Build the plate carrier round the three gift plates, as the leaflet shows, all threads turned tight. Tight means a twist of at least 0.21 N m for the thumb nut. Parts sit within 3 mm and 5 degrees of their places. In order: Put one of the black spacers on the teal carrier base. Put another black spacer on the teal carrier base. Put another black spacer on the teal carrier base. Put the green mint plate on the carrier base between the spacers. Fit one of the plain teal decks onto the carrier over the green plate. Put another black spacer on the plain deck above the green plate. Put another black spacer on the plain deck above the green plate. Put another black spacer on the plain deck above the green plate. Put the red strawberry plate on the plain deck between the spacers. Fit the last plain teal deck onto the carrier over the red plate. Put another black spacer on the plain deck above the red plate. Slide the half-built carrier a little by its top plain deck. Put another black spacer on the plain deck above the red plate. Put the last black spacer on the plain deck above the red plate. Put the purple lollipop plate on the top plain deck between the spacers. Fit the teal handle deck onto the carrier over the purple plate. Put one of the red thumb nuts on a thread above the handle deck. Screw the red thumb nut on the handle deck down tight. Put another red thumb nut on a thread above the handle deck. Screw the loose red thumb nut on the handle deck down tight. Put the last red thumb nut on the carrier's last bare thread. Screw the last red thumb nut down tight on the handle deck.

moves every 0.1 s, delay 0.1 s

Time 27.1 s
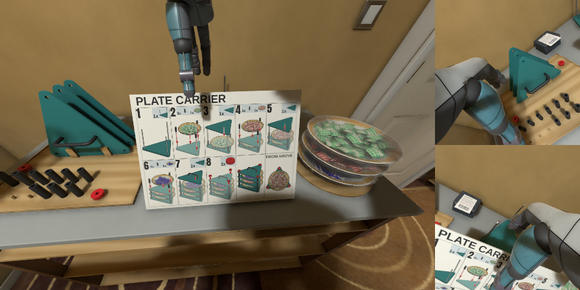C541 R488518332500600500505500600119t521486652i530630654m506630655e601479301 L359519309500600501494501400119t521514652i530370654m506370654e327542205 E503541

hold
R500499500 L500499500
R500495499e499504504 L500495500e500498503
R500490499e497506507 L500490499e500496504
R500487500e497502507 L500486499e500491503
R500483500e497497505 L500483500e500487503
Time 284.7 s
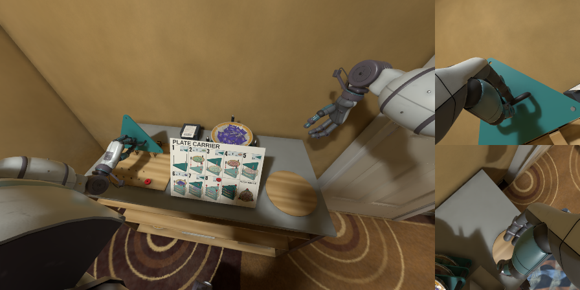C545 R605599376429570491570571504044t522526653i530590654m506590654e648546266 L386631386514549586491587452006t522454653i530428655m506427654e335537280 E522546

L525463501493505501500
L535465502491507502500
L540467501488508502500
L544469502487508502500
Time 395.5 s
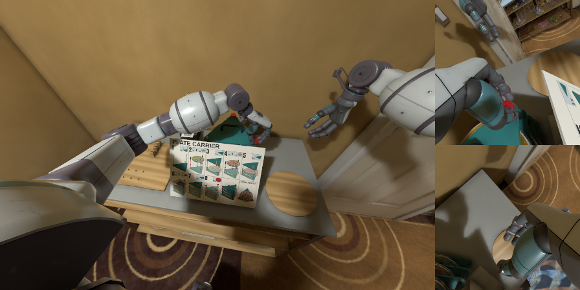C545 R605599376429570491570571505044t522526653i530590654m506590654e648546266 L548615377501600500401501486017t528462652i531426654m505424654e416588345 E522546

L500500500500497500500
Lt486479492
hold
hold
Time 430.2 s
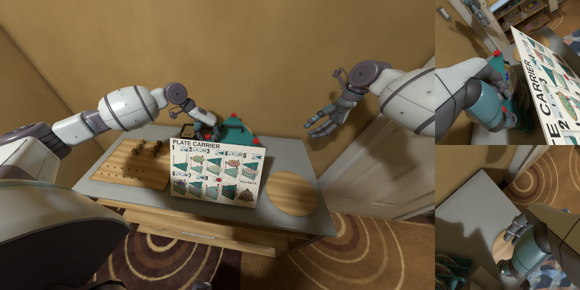C545 R605599376429570491570571505044t522526653i530590654m506590654e648546266 L490614380501600499400501497034t521470653i530414654m506416654e369571324 E522546

L487499503
L485499516
L492500530m500499500
L499501524
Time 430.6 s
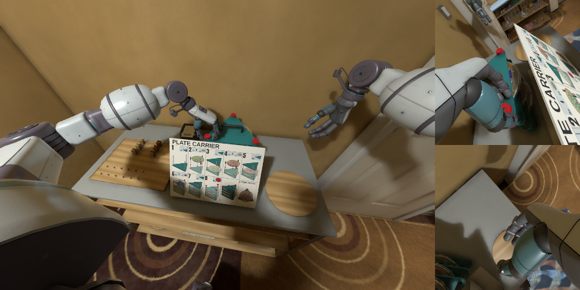C545 R605598376429570491570571505044t522526653i530590654m506590654e648546267 L488614385501600500400501497036t521471653i530414654m506414655e369572325 E522546

hold
L501500501
hold
hold
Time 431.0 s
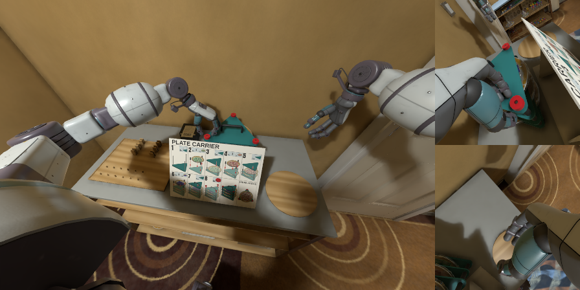C546 R605599376429570491570571504044t522526653i530590654m506590654e647546265 L487614390501600499400501497036t521470653i530414654m506414655e371573326 E522546

hold
hold
L499502501
L499501500
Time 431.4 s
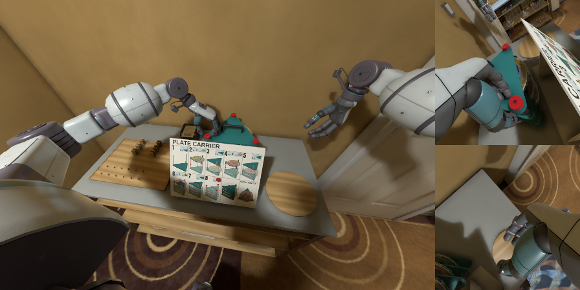C545 R605599376429570491570571504044t522526653i530590654m506590654e648546266 L487614391501600500400501497036t521470653i530414654m506414655e372573326 E522546

hold
hold
hold
L501500498
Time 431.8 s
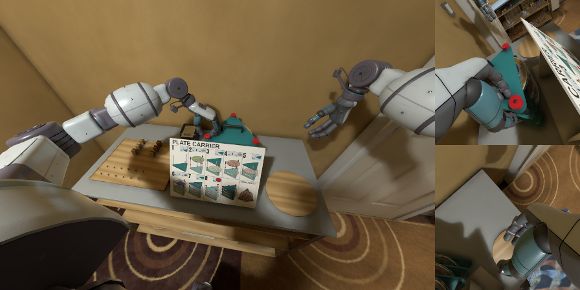C545 R605599376429570491570571505044t522526653i530590654m506590654e648546266 L487614391501600500400501497036t521470653i530414654m506414655e372573326 E522546

L501500495
L501500491
L501500489501500500500
L501499491
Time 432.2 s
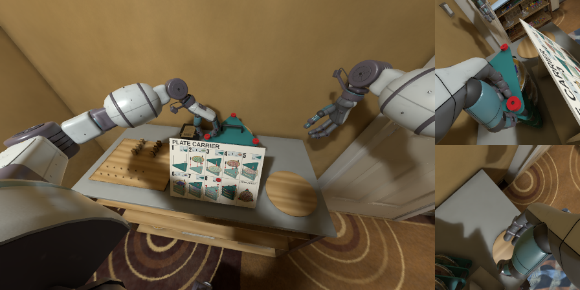C546 R605599376429570491570571504044t522526653i530590654m506590654e647546266 L487614388501600499400501497036t521470653i530414654m506414655e370573325 E522546

L501499493500497500500
L501501496500484501500
L500501499500470501500
L500500500500463500500
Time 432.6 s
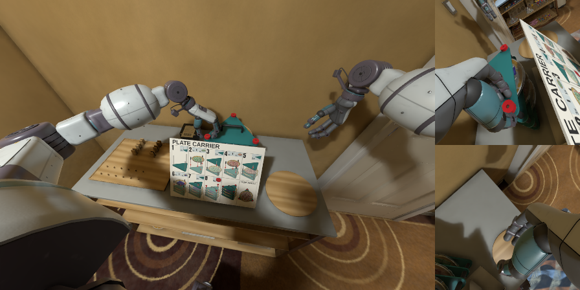C545 R605599376429570491570571504044t522526653i530590654m506590654e648546266 L488614385500600500401500486036t521470653i530414654m506414655e368571323 E522546

L501499500501462499500
L501499500501462499500
L501500501501461500500
L501500502501460500500
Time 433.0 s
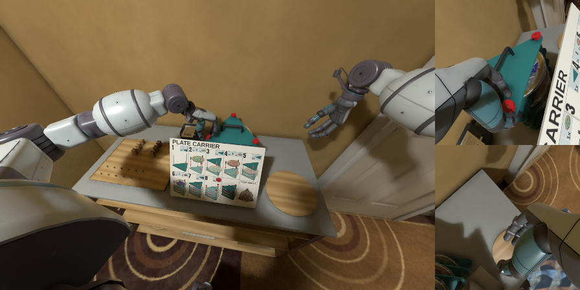C545 R605599376429570491570571505044t522526653i530590654m506590654e648546266 L488614386500600500423500436036t521470653i530414654m506414655e364570320 E522546

L501500502502459500500
L500500501502458501500
L500500501501457501500
L500500501501457501500
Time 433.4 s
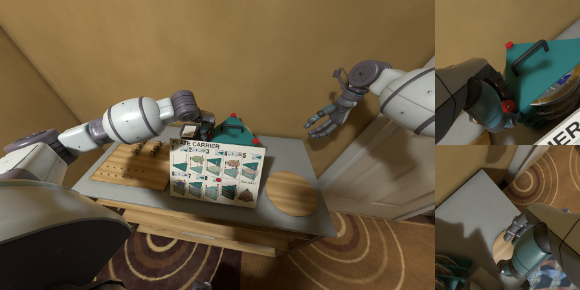C545 R605599376429570491570571504044t522526653i530590654m506590654e648546266 L488614386502600501475501403036t521470653i530414654m506414655e371578323 E522546

L500500501500457502500
L501500500500465502500
L502500500500482502500
hold
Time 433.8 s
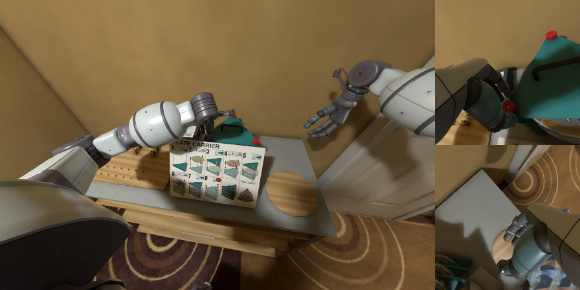C545 R605599376429570491570571504044t522526653i530590654m506590654e647546266 L488614386502600501534501406036t521470653i530414654m506414655e388590330 E522546

hold
hold
L500500500500500501500t500496500i500502500m500503500
Lt500494500i500504500m500505500
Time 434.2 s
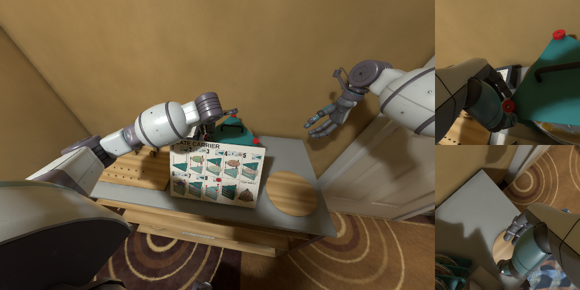C545 R605599376429570491570571505044t522526653i530590654m506590654e648546266 L488614387501600501538501407036t521470653i530414654m506414655e390591331 E522546

Lm500505500
Lt501500500i500504500m500505500
Lt501501500i500504501m500505500
Lm500505500
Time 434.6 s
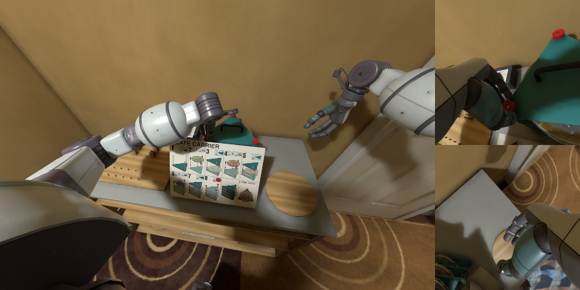C545 R605599376429570491570571504044t522526653i530590654m506590654e647546266 L488614386500600501538501407028t521467654i530418654m506419655e390591331 E522546

Li500505500m500505500
Lm500505500
Lt500495499i500504499m500501499
Lt501484496i500509497m500503498
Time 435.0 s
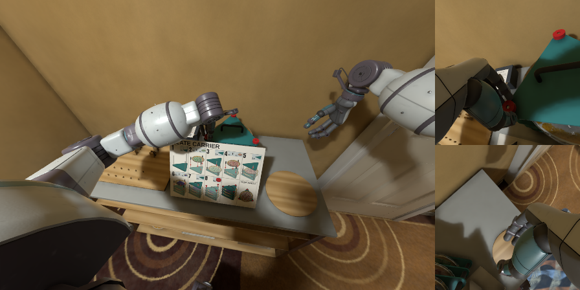C545 R605599376429570491570571504044t522526653i530590654m506590654e648546266 L488614387500600501538501407025t521469654i530422655m506425655e390591331 E522546

Lt502475493i499515495m500506497
Lt503473492i499517494m500508497
L500500500500504500500i499518494m501509497
L500500500500513500500t503474492
L500500500500521500500
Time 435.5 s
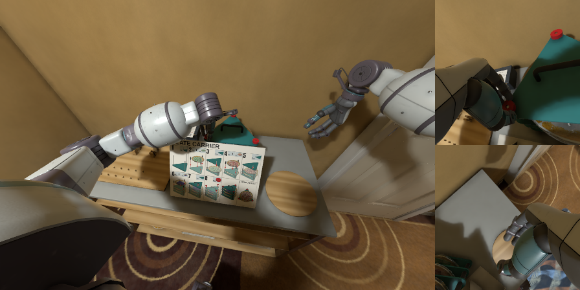C545 R605599376429570491570571505044t522526653i530590654m506590654e647546266 L488614386500600501533501406021t521466653i530423655m506425654e389590331 E522546

L500500500500523499500
L500500500500523499500e473483490
L500500500500523499500
L500500500500523499500
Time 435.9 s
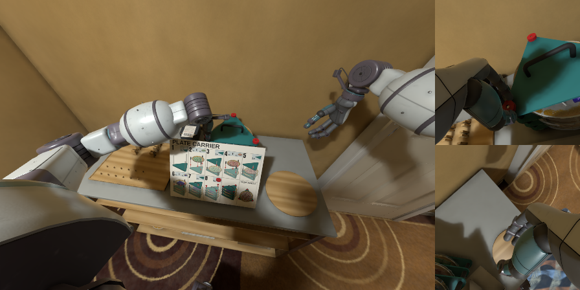C545 R605599376429570491570571505044t522526653i530590654m506590654e648546266 L488614386500600502499502400021t522466653i530423655m506426654e380584327 E522546

L500500500500523499500
L500500499499523499500
L500500500499523499500
L500500500500523499500
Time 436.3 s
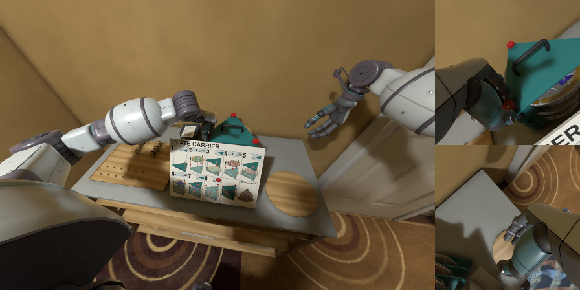C545 R605598376429570491570571505044t522526653i530590654m506590654e648546266 L488614386500600501465501406021t522465653i530423655m506426655e371578323 E522546

L500500499500523499500
L500500500500523499500
L500500500499523499500
L499500500499523500500
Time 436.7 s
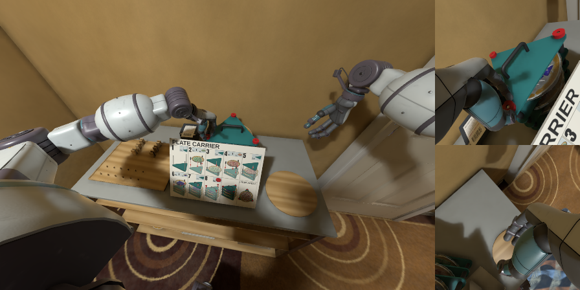C545 R605599376429570491570571504044t522526653i530590654m506590654e648546266 L488614386500600502435501424021t522465653i530423655m506426655e366573320 E522546

L499500500499523500500
L500500499499523499500e498492501
L500500499500523499500
L499500499500523500500
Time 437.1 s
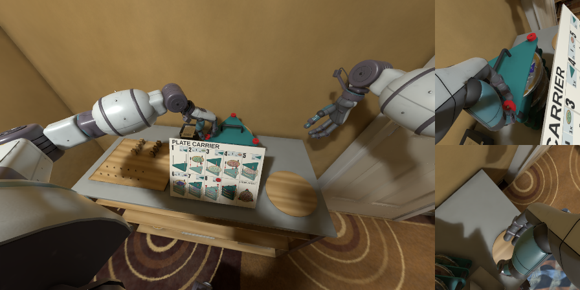C545 R605599376429570491570571504044t522526653i530590654m506590654e648546266 L488614386501600501413501451021t522465653i530423655m506426655e364570320 E522546

L499500500499523500500
L500500500499523500500
L499500500499523500500
L499500500499523501500
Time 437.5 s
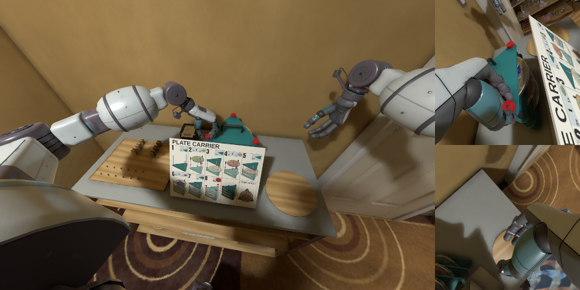C545 R605599376429570491570571504044t522526653i530590654m506590654e648546266 L488614385501600501401501484020t522465653i530423655m506425655e366571322 E522546

L499500499500523501500
L499500500500523500500
L499500500499523501500
L499500500499518501500t500475492m500508496
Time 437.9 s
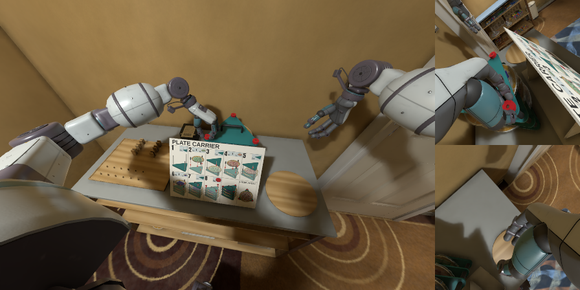C545 R605599376429570491570571504044t522526653i530590654m506590654e647546266 L487614385501600501402501519020t522465653i530423655m506425655e372574326 E522546

L499500500500509501500
hold
hold
hold
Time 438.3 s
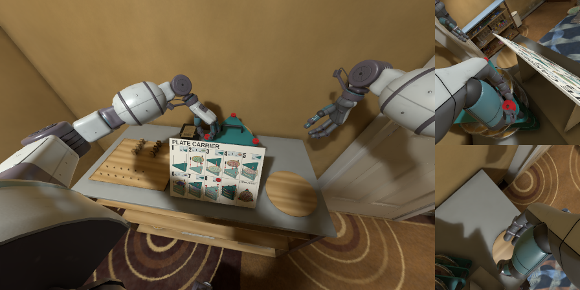C545 R605599376429570491570571505044t522526653i530590654m506590654e647546266 L487614385501600501405500531020t522465653i530423655m505425654e376575329 E522546

L500500500t500486497i499510497m501505498
Lt500499500i500501500m500501500
Lt500501500i500499500m500499500
hold
Lt500500499i500500499m500499500
Lt500501500i500499500m500499500
Lt500504500i500496500m500495500
Lt499507500i500491499m501489499
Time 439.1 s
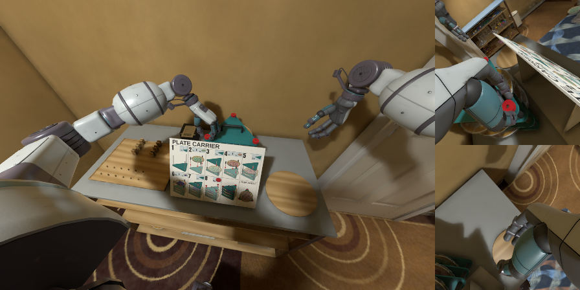C545 R605599376429570491570571504044t522526653i530590654m506590654e648546266 L487614385500600501405500531026t522468653i530420655m505423655e376575329 E522546

Lt499505500m501490499
Lt500501500i500497500m501495500
L500500500500492500500t500498500
L501500500500475500500
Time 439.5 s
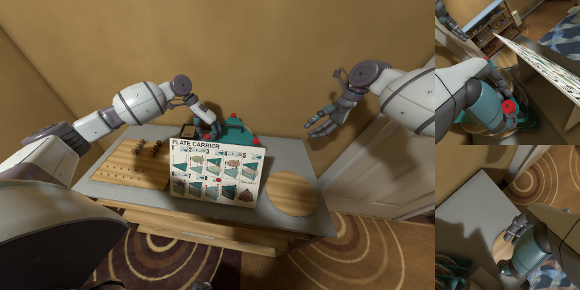C545 R605599376429570491570571505044t522526653i530590654m506590654e648546266 L487614385500600501404500529039t522472653i530413654m506413654e376575329 E522546

L501500500500463500500e474487482
L500499500500460499500
L500499500501460499500
L500501500501461499500e486499486
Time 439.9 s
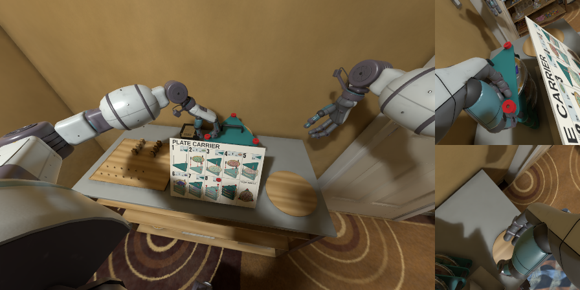C545 R605599376429570491570571505044t522526653i530590654m506590654e648546266 L488614386500600500403500477037t522471653i530414655m506413654e368571324 E522546

L501501500501462499500
L501500501502462499500
L501499501502462500500
L500499501501460500500
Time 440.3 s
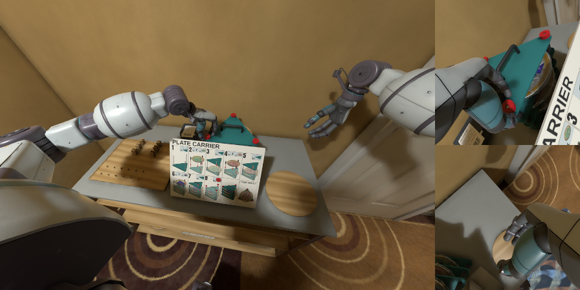C545 R605599376429570491570571504044t522526653i530590654m506590654e648546266 L488615386501600500431501428037t522471653i530414655m506413654e365572320 E522546

L500499501501458500500
L501500501501457501500
L501500502501457501500
L501500502501457502500
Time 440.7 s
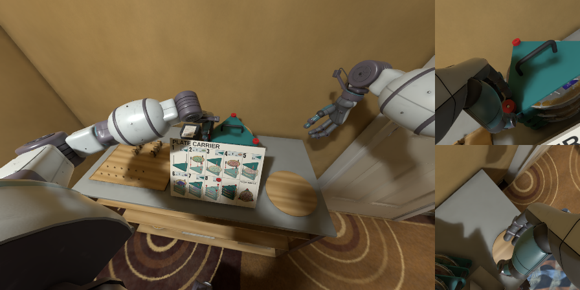C545 R605599376429570491570571505044t522526653i530590654m506590654e648546266 L488614386502600500487501401037t522471653i530414655m506413654e373580324 E522546

L500500501501457502500e548526522
L501500500501469502500
L501500500500487502500
L500499500500497502500
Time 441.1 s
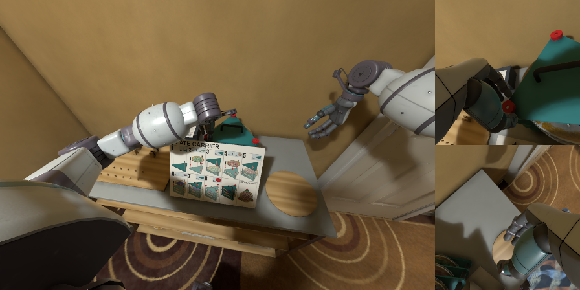C546 R605599376429570491570571504044t522526653i530590654m506590654e647546266 L488614386502600502537501407037t522471653i530414655m506413654e388591330 E522546

hold
Li499501500
Lt500496500i499505500m500504500
L500500500i500506500m500505500
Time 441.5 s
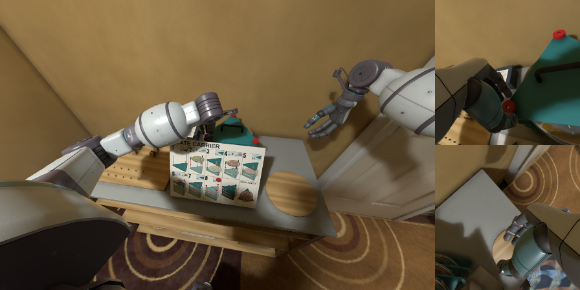C545 R605599376429570491570571505044t522526653i530590654m506590654e648546266 L488614387500600502538502407036t522471653i530414655m506414654e390591331 E522546

Lt500496500i500506500m500505500
Lt500501500i500506500m500505500
Li500506500m500505500
Li500506500m500505500
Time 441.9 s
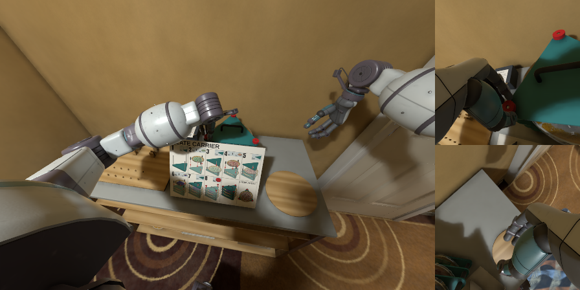C545 R605599376429570491570571505044t522526653i530590654m506590654e648546266 L488614386500600502538502407027t522468653i530422655m506420654e390591331 E522546

Li500501499m500505500
Li500500499m500505500
Lt500497500i500504499m500500499
Lt501488498i500511498m500502498
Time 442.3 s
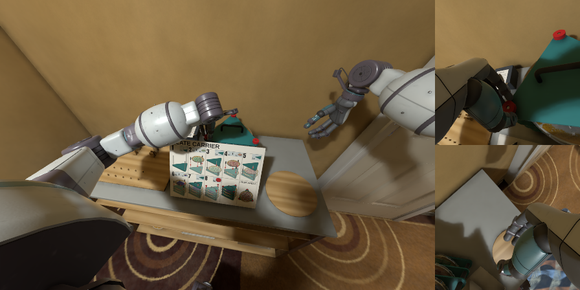C545 R605599376429570491570571504044t522526653i530590654m506590654e648546266 L488614387500600502538502407025t522470653i530423655m506425655e390591331 E522546

Lt501482496i499515496m500505497
Lt501482496m500506498
L500500500500507500500t501482495i499514495
L500500499500516500500t502480494i500516494m500506498
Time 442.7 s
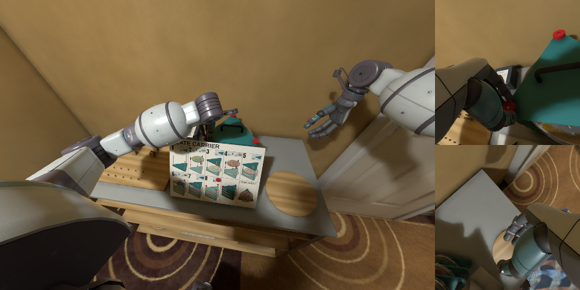C545 R605599376429570491570571504044t522526653i530590654m506590654e648546266 L488614387500600502536502407021t521467653i530425655m506425654e390591331 E522546

L500500499500522500500t502479494i500517494
L500500499500523500500t502477493i499518493m501507497
L500500499499523499500i499518493e474483489
L500501500499523499500t501477493
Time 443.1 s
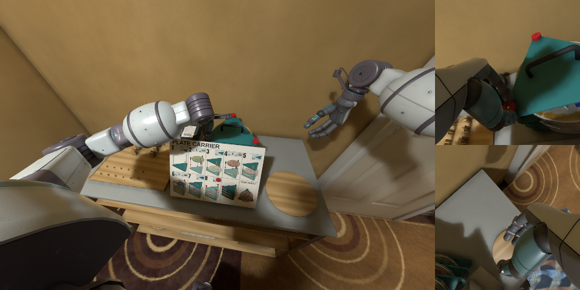C545 R605599376429570491570571505044t522526653i530590654m506590654e648546266 L488614386499600502506502400020t522466653i530425655m506425654e382587328 E522546

L500500499500523499500
L500500499500524499500
L500500499500524499500
L499500500500523499500
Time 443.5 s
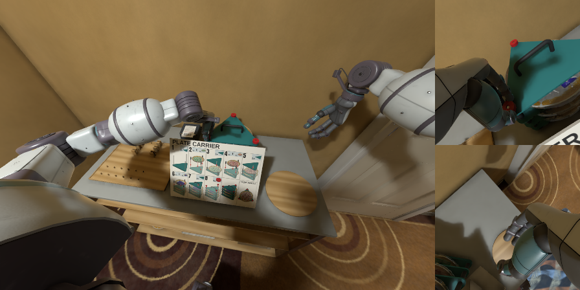C545 R605599376429570491570571504044t522526653i530590654m506590654e648546266 L488614386499600502471501404020t522466653i531426655m506425654e373580324 E522546

L499500500499523499500
L499500499499523499500
L499500500500523499500
L499500500500524499500
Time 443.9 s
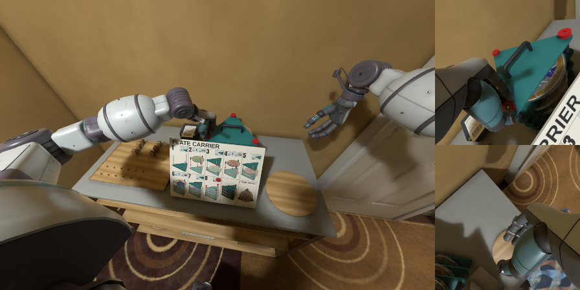C545 R605599376429570491570571504044t522526653i530590654m506590654e648546266 L488614386500600501440501420020t522466653i531426655m506425654e367575321 E522546

L499500500499524499500
L499500500499523499500
L499500500499523500500e499493502
L499500500500524500500
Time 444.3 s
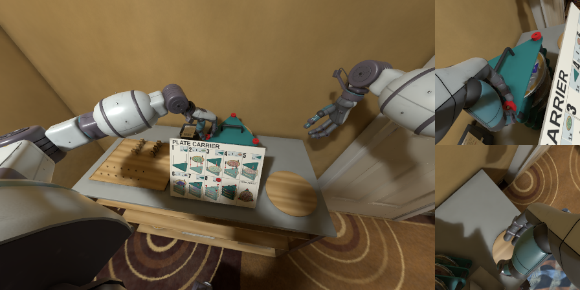C545 R605599376429570491570571504044t522526653i530590654m506590654e648546266 L488614386500600501416501445020t523466653i531426655m506425654e364572320 E522546

L499500499500524500500
L499500499499523499500
L499500500499523500500
L499500500499524500500t497477493i498519493m500506498
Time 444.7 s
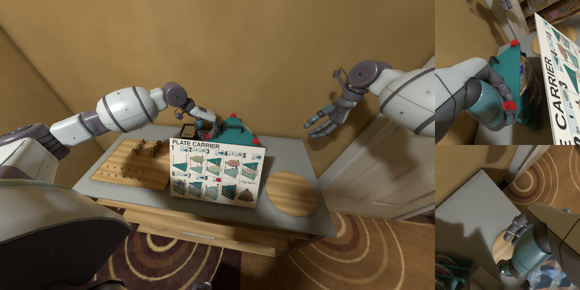C545 R605599376429570491570571504044t522526653i530590654m506590654e647546266 L488614386501600501403501477020t525465653i531425655m506426654e366571322 E522546

L499500499499524500500
L498500499499524500500
L498501500500524501500
L498501501500523501500t494478493
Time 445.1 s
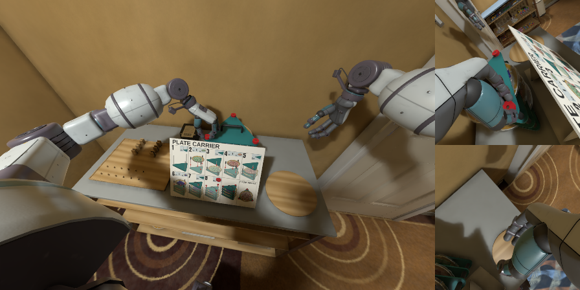C545 R605599376429570491570571505044t522526653i530590654m506590654e647546266 L488614386501600501401501512019t526465653i529425655m505426654e371574326 E522546

L499500501499516501500
L499500502499507501500
Lt492479493i501521492m501505498
L499501501
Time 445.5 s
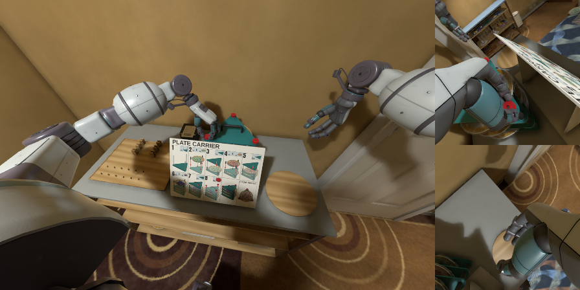C545 R605599376429570491570571504044t522526653i530590654m506590654e647546266 L488614385501600500405501530019t527465653i529424655m505426654e376576329 E522546

L500500500500500500500
Lt491479493
hold
hold
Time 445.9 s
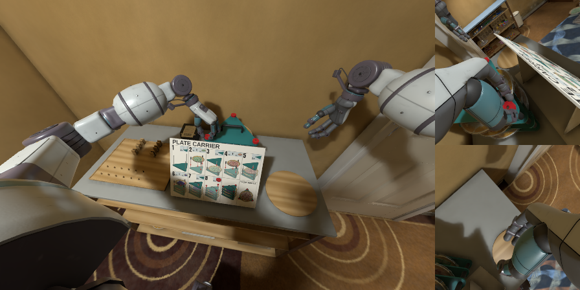C545 R605599376429570491570571505044t522526653i530590654m506590654e648546266 L488614385501600500405501530019t526465653i531426655m506426654e377576329 E522546

Lt490478493i499519493
L500500500500500500500
hold
hold
hold
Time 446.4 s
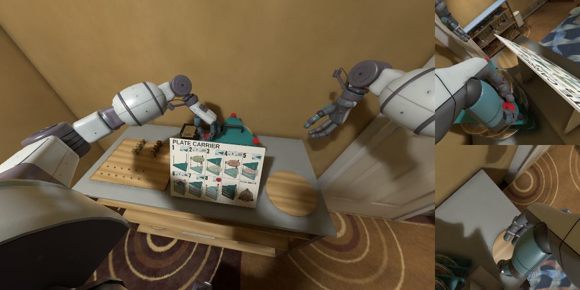C545 R605599376429570491570571505044t522526653i530590654m506590654e648546267 L488614385501600500404501529016t522464653i531431653m505425654e376576329 E522546

Lt494485495i499507497
Lt505487496i498509497m501508497
Lt505486496
Lt504491498i499503499m500504498
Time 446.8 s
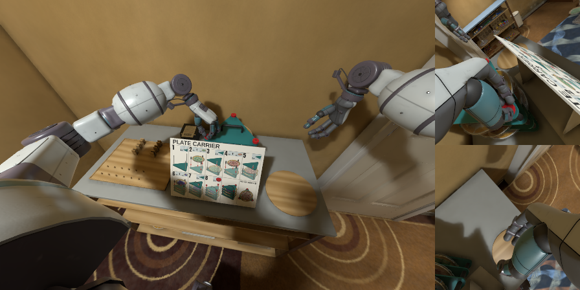C545 R605599376429570491570571505044t522526653i530590654m506590654e648546267 L488613385501600500405501530008t519458651i531434653m506425654e376575330 E522546

Lt503502501i500491501m500496500
Lt503511502i500484501m500491500
Lt503514502m500490500
Lt501516502i499484501m500492500
Lt500516503i499492501
